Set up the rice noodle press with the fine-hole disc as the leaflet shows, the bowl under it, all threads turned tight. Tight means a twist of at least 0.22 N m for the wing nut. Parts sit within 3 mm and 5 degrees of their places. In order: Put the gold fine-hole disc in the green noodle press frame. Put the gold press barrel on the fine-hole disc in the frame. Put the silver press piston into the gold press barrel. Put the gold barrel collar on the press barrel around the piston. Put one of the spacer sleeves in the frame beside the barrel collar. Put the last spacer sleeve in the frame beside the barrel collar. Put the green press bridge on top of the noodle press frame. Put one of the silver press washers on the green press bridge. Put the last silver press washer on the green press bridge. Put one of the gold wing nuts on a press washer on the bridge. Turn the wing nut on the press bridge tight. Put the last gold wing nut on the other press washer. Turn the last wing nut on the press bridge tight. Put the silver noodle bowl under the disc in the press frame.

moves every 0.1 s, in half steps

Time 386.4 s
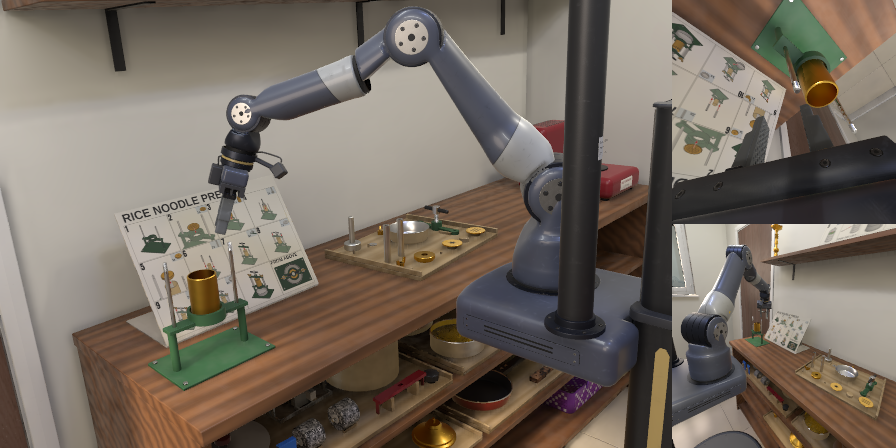C517 R439592547466594494517500401035e534507532

R566492619500528500500
R567496620500530500500
R566500619501530499500
R566500619501532499500
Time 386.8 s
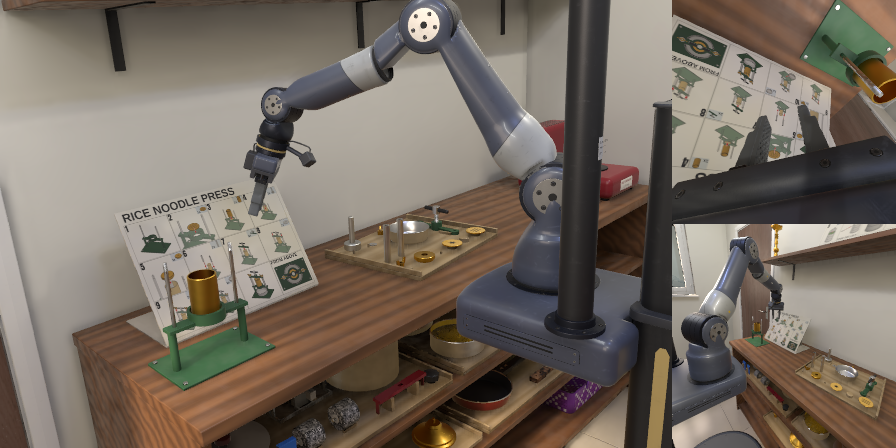C517 R452591574466594502494500400034e543503541

R566498616500532500500
R567498618500532500500
R569498619501532499500
R567498620501534499500
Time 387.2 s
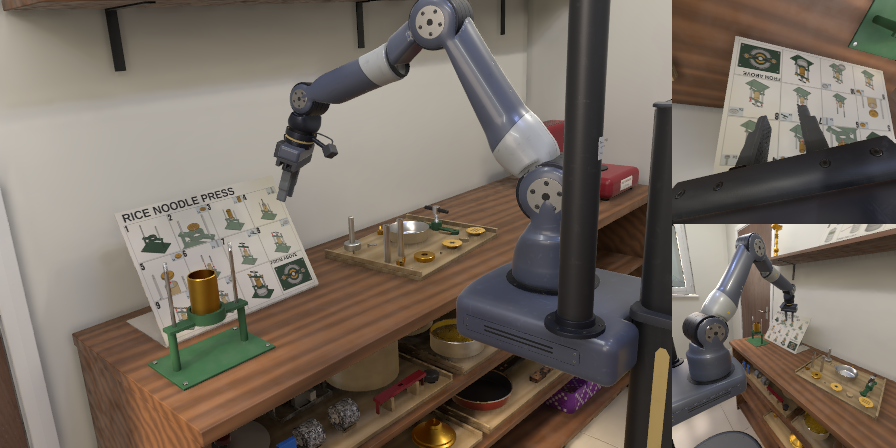C517 R466591599467594510470500405034e549502549

R567500620500534500500
R569500619500534500500
R569498619503532500500
R567500618503532500500
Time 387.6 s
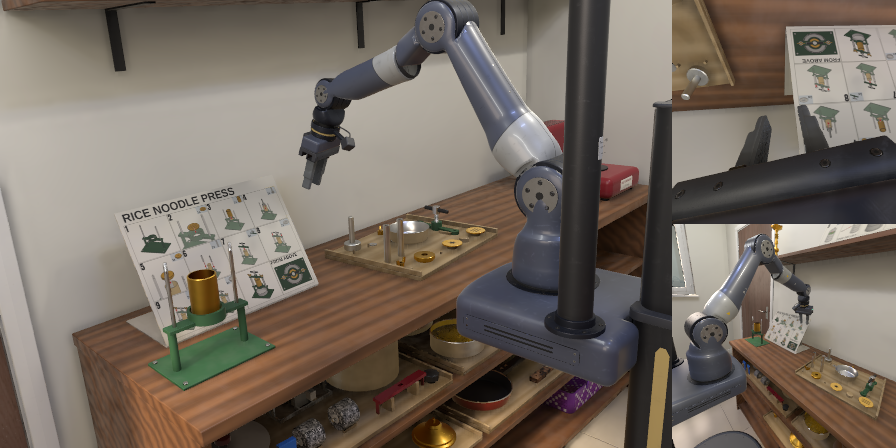C517 R481591626471594518447500415034e553504559

R566514616500532500500
R564528612500530500500
R563546608501528499500
R557560599503526500500
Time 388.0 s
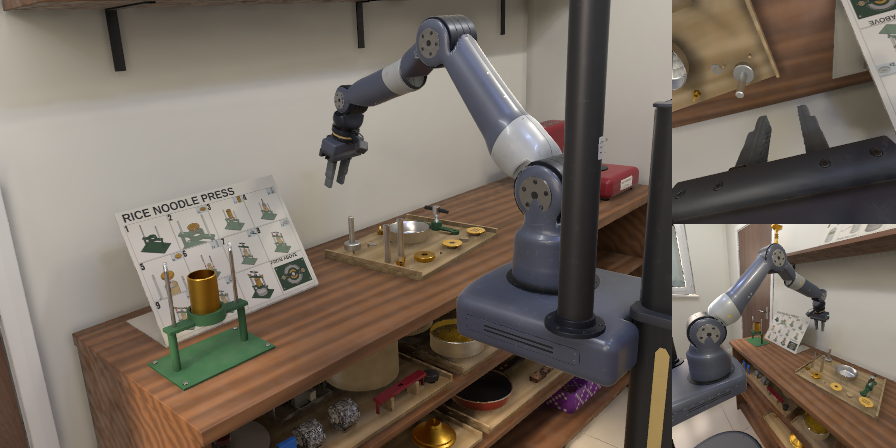C517 R494599650476594524430500429034e554511571

R553572590501526501500
R544576576501522501500
R534570555501516499500
R520558534501512499500
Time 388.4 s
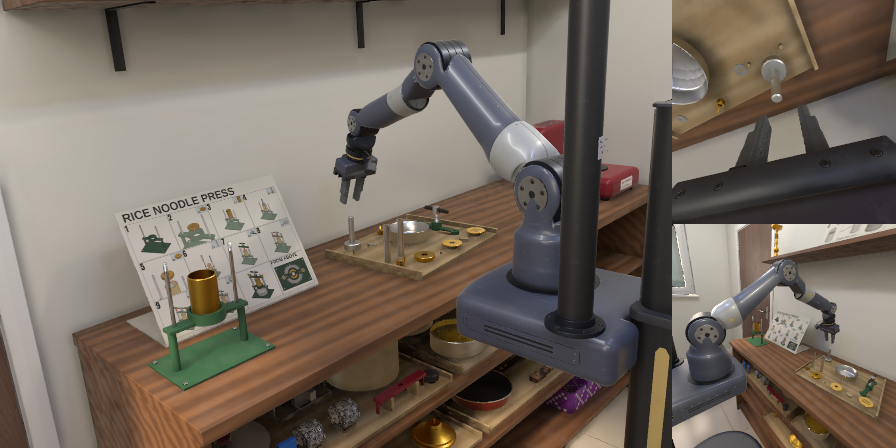C517 R502615665480594527420500440034e554523583

R510532515
R504510504501502501500
hold
hold
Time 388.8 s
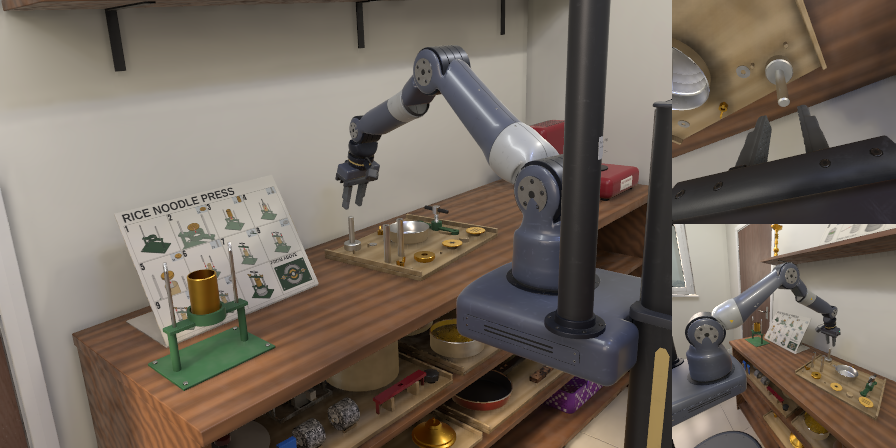C517 R503618666480594528419500442034e554526585

hold
hold
R500498497
R499498496
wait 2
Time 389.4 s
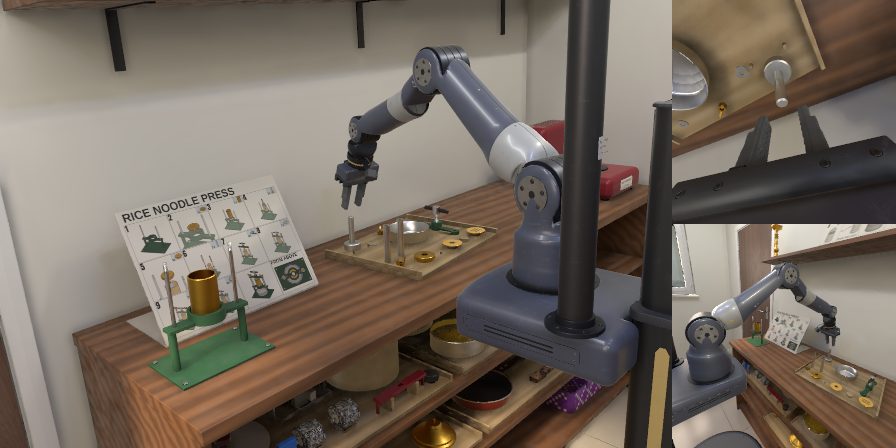C517 R503618666480594528419500441034e554525585

hold
R499522501
R497542506
R497544506
R499530504
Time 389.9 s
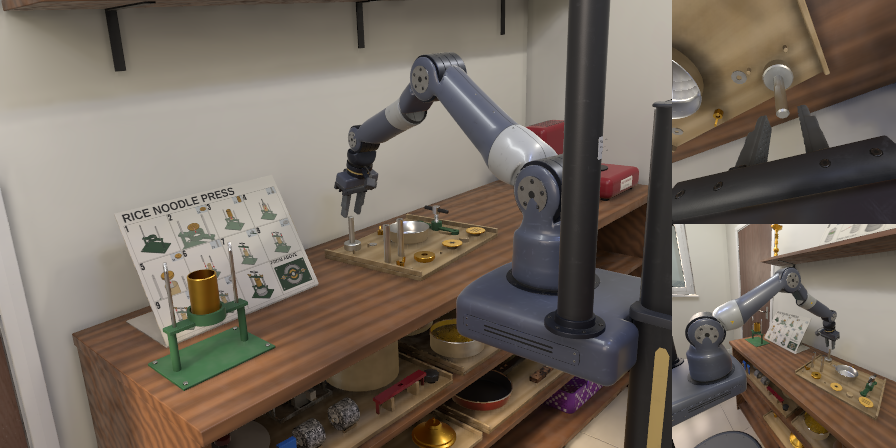C517 R502625667480594528419500441034e552530587

R500522500
R500512500
R500504500
hold
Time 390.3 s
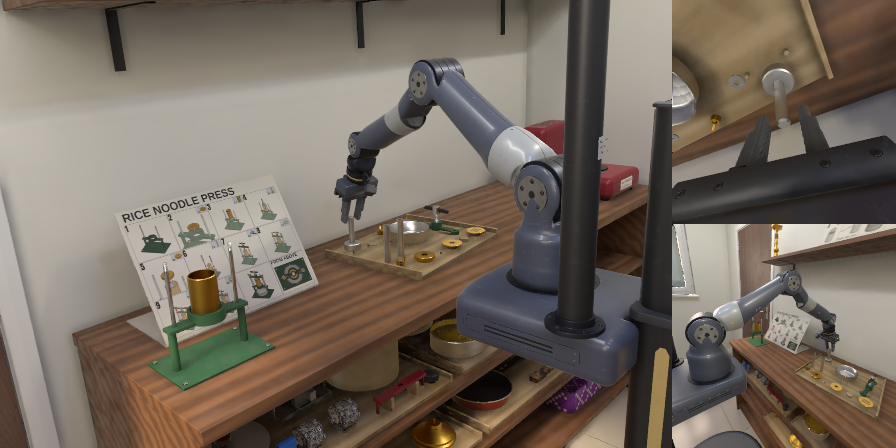C517 R502628667480594528419500441034e552532588

hold
hold
R501498499500500500473
hold
hold
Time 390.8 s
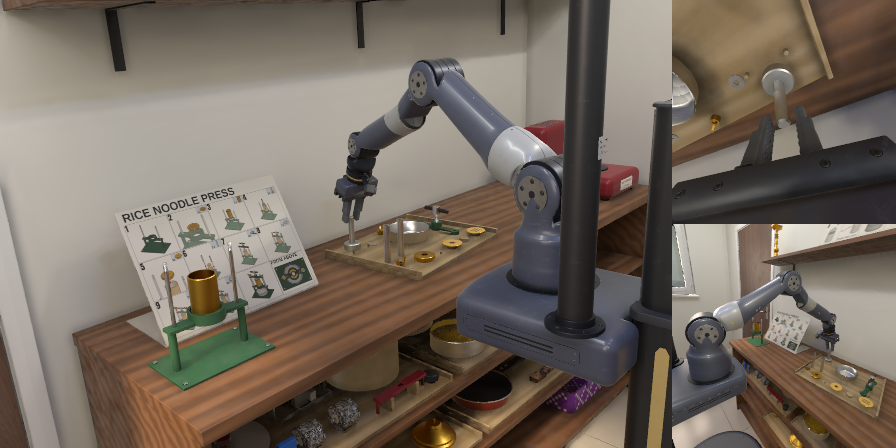C517 R502628667480594528419500441022e552532588

hold
hold
hold
R501488499500500500493
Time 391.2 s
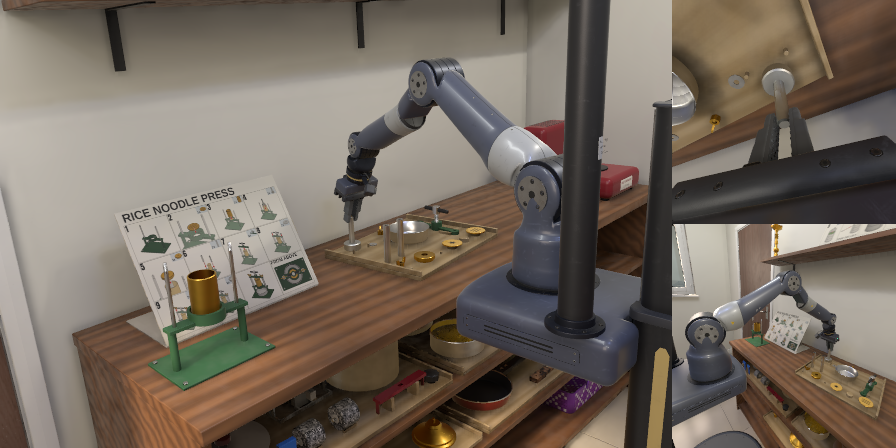C517 R502628667480594528419500441015e552532588

R501466499
R496436490500496500500
R488406475500490500500
R478392457500488500500
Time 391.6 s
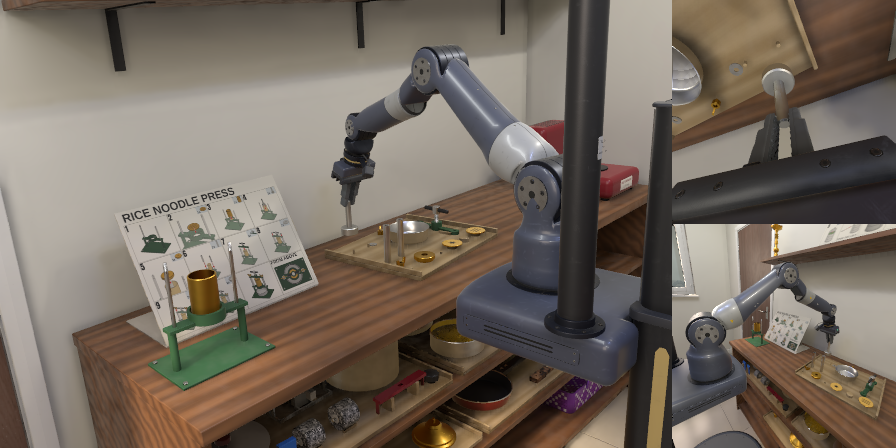C517 R500613664479594527422500438015e553525584

R469392440500486500500
R463400429500484500500
R460402420500482500500
R457410415500482500500
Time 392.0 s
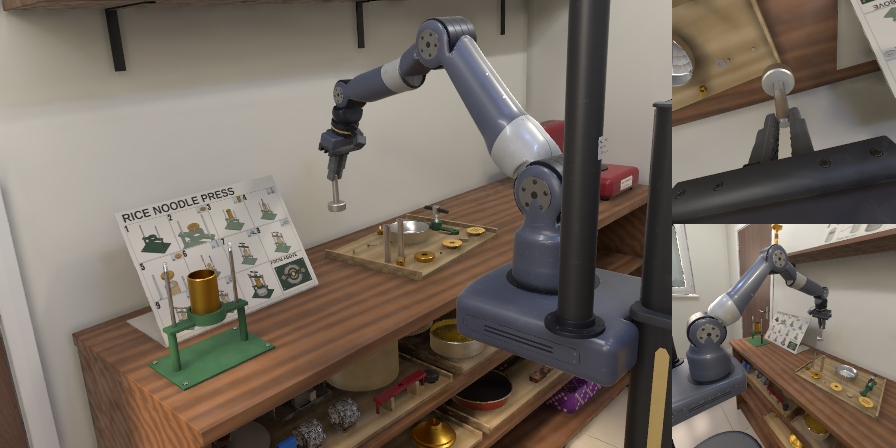C517 R491592648476594524430500429015e554512572

R452412409500480500500
R450422405500480500500
R450432402499480501500
R449444395499480501500
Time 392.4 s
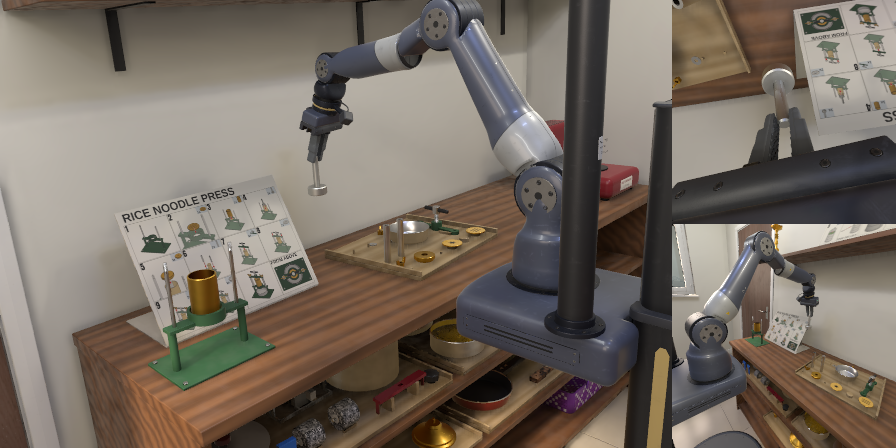C517 R480576627472594520441500419015e555503559

R446454392500480500500
R441466388500480500500
R441480385499478501500
R441490382499478501500
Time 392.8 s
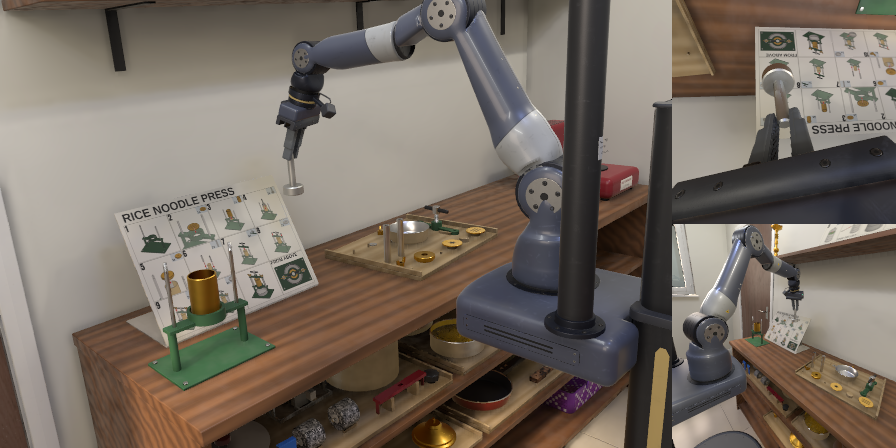C517 R468570602470594515455500411015e554498548

R443496384500480500500
R440496384500480500500
R441496385499480501500
R441498385499480501500
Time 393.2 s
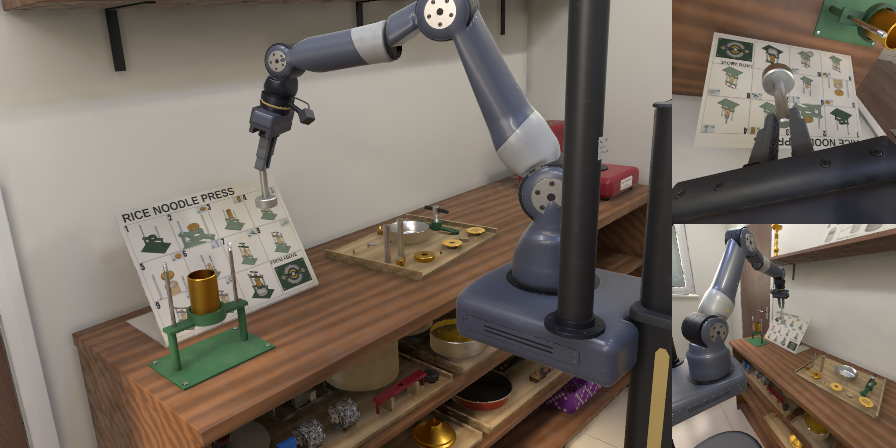C517 R454570577468594511468500405015e550498539

R443498384499480501500
R443498384500480500500
R443498384500480500500
R444502385499482501500
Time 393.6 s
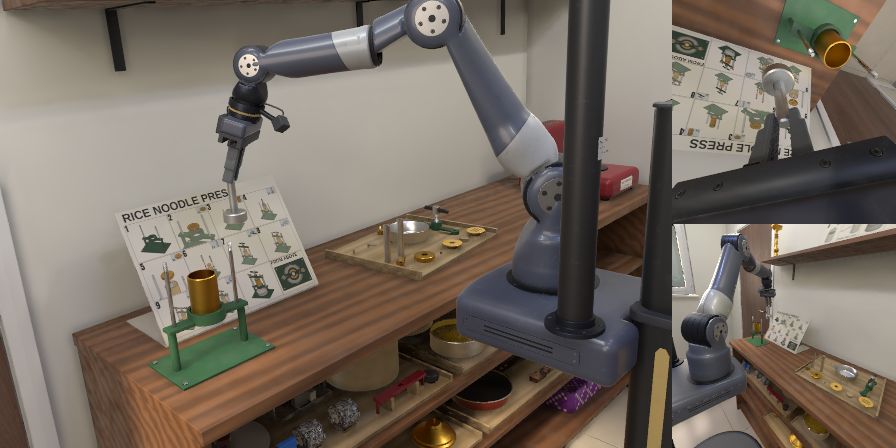C517 R441570552467594506483500401015e543500532

R444510385499484501500
R447524393499484501500
R456540410500486500500
R469550437500488500500
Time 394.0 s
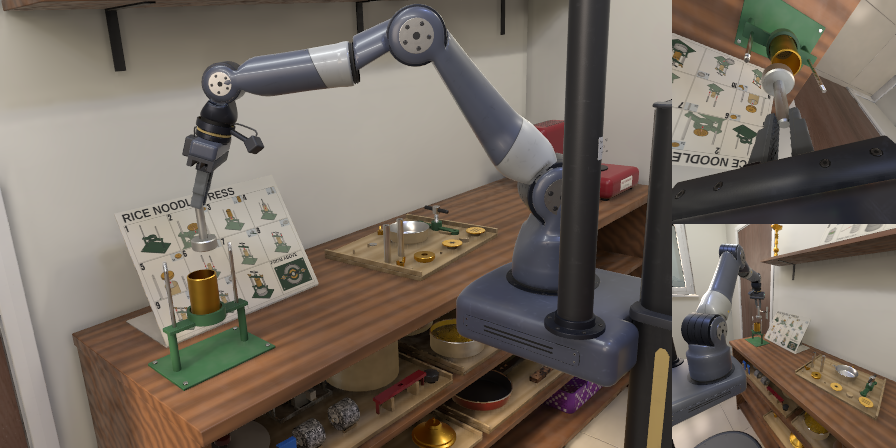C517 R430577530467594502494500400015e534507524

R485554466499492501500
R497542489499496501500
R501520499
R503502500
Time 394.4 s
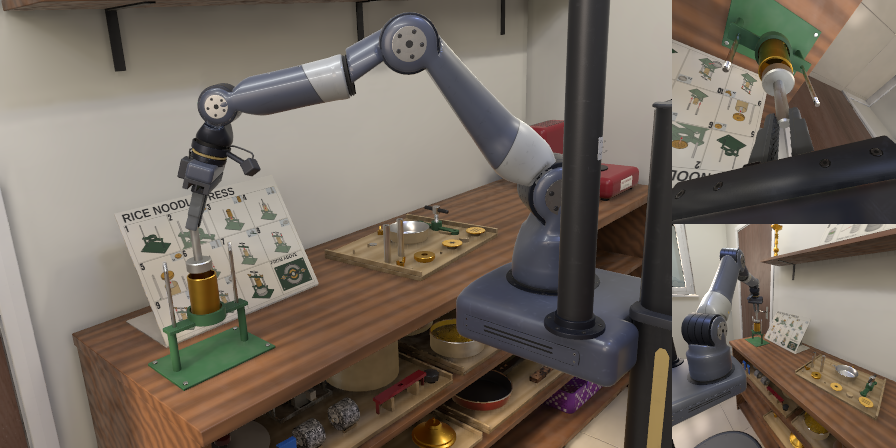C517 R428585527466594501497500400015e530510523

hold
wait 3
R506496503
hold
hold
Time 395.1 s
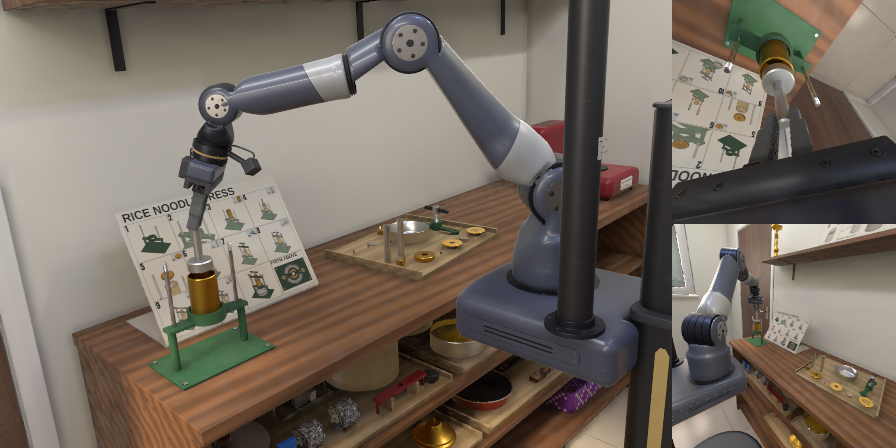C517 R429585527466594501497500400015e531509523

hold
R501504501
R501510501499498501500
R503514503
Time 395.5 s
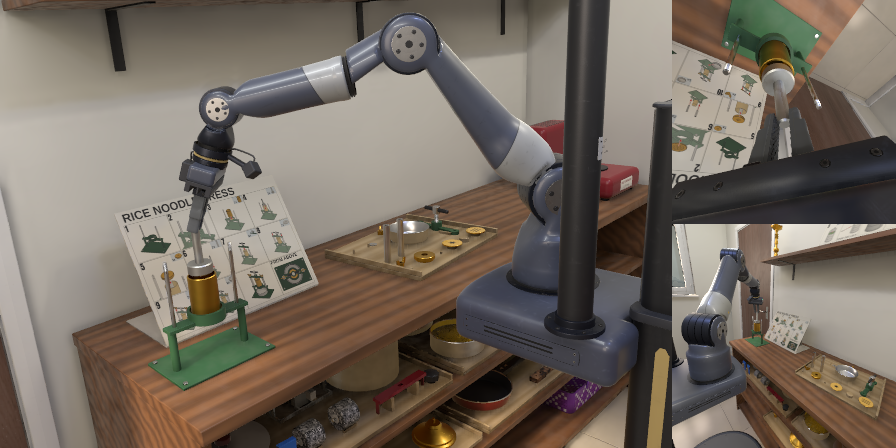C517 R428587528466594500497499400015e530510523

R504514501
R503518500
R501528499
R503544500
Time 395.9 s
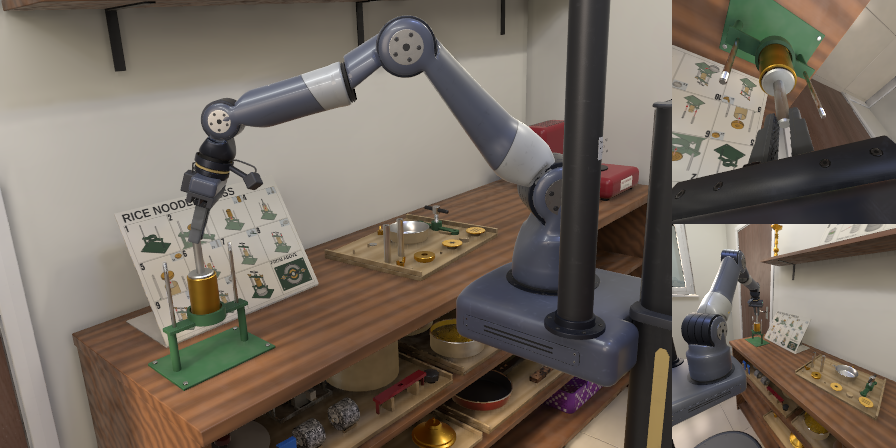C517 R428592528466594500497499400015e529511523

R503558500
R503562500
R503554500
R506538500
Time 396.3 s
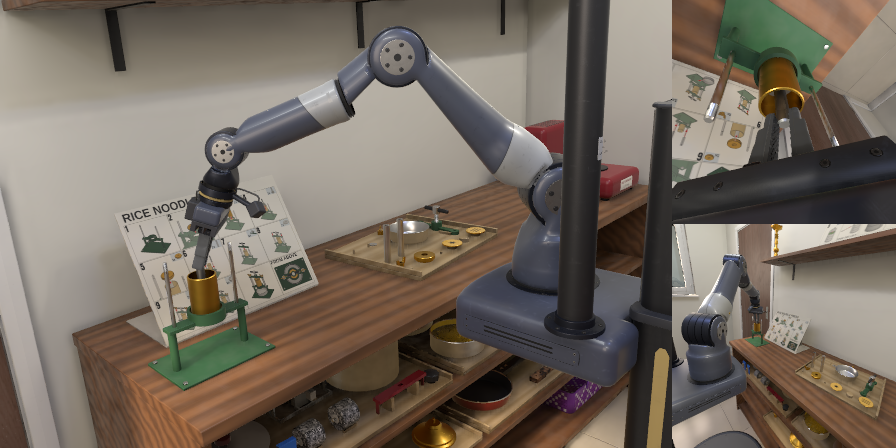C517 R428606528466594500497499400015e525515524

R503520500
R503508500
hold
hold
R503498500500502500510
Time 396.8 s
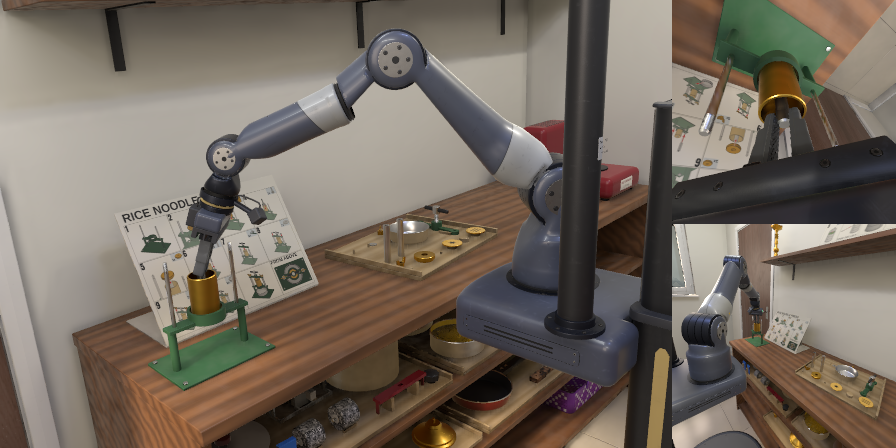C517 R428607528465594500497499400015e525515524

R503498500500502500509
hold
hold
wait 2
R504476501
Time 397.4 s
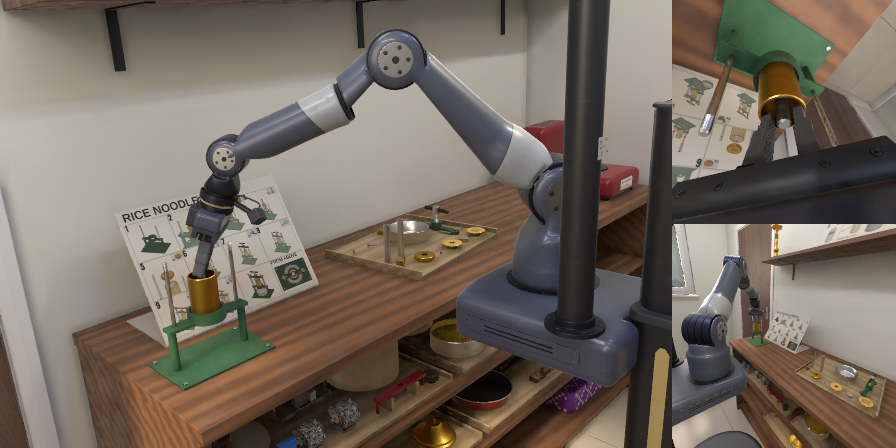C517 R428607528465594500497499400024e525516524

R506450506500502500540
R519432527500506500540
R533432552500512500540
R552446578500518500540
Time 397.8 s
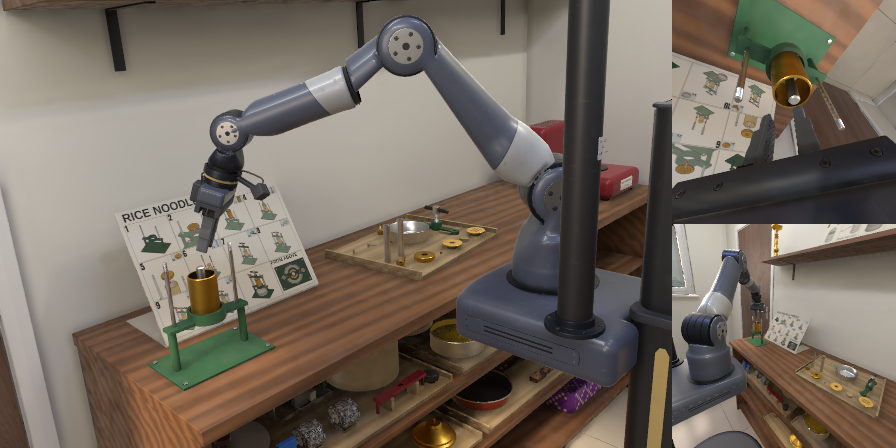C517 R432595533465594502492499400024e531509525

R567466595500520497540
R575484603500520497540
R577494602501522499538
R580498599500524500500
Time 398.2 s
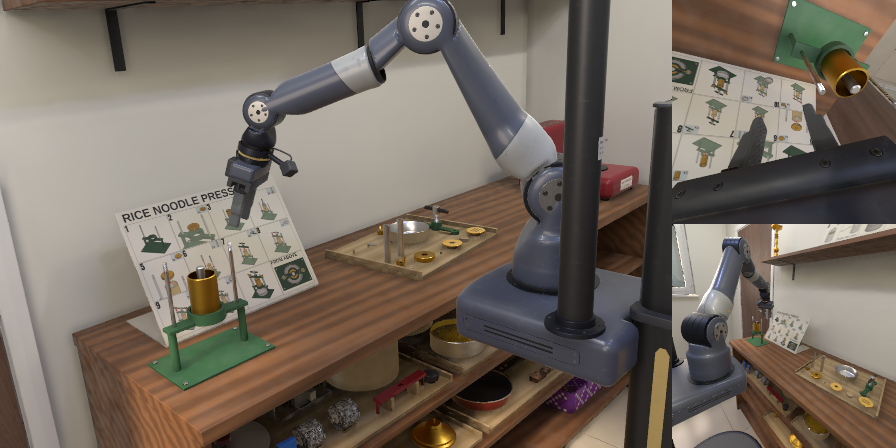C517 R447591555467594507476499403050e541502532

R584498600500524500500
R587498597500524497500
R588498593500526497500
R592500592501526499500
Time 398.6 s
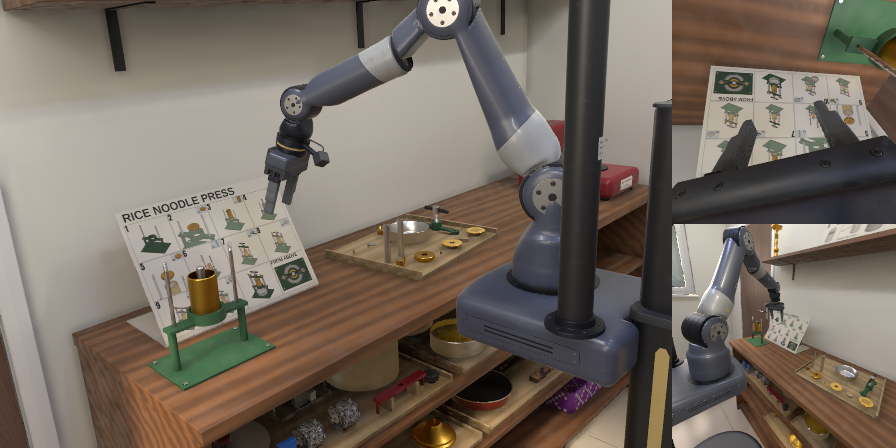C517 R465591576470594513458499409070e552497538

R594500590501526499500
R596498587500526497500
R599498584500528497500
R601502580500528497500
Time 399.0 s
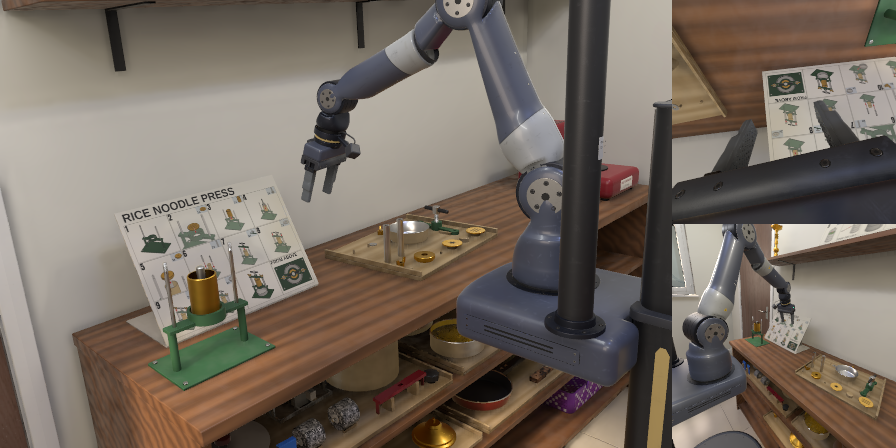C517 R486591595474595518441499419070e561494542

R602506579500526500500
R605516576500526500500
R603526572500526497500
R602540565500526497500
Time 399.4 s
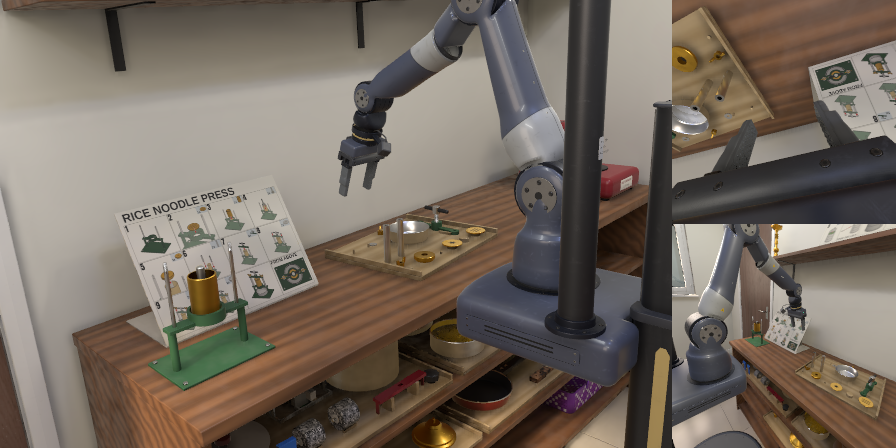C517 R508595612478595522426499432070e568492547

R597554560501526499500
R594566555501524499500
R589576549500524497500
R586582546499524499500
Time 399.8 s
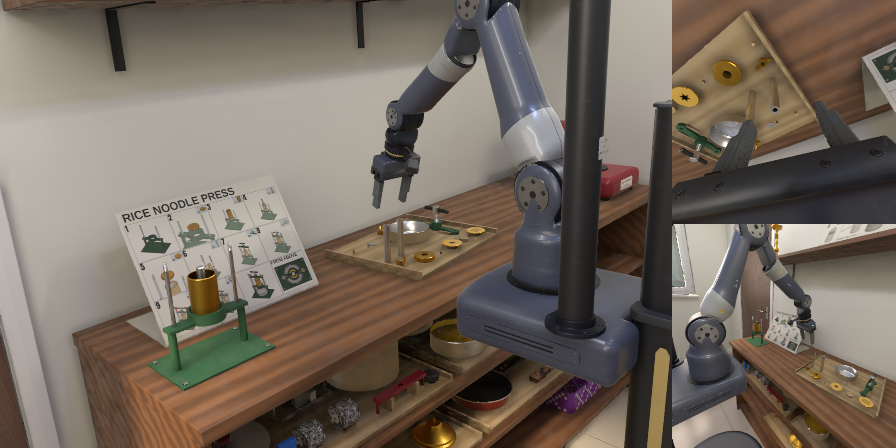C517 R528608624484595526415500447070e570496557

R581586542500522500500
R578584537501518499500
R571578530500516497500
R553568523499514499500
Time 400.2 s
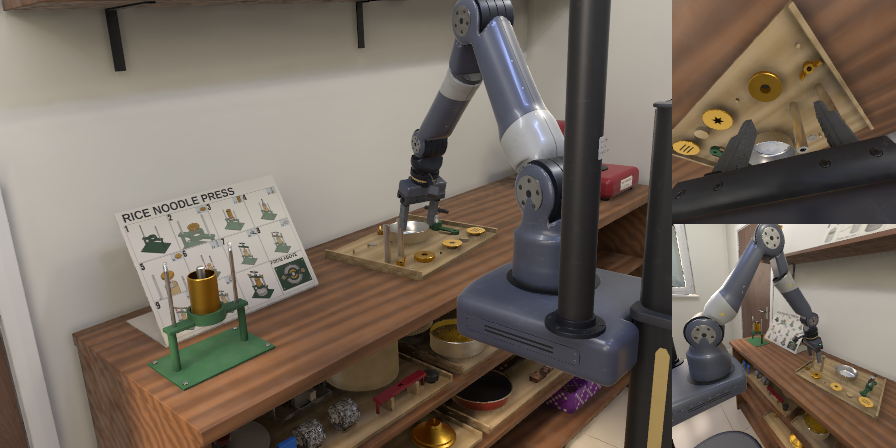C517 R545627632488596527408500460070e572503570

R534556516500510500500
R516532507
R506510500
hold
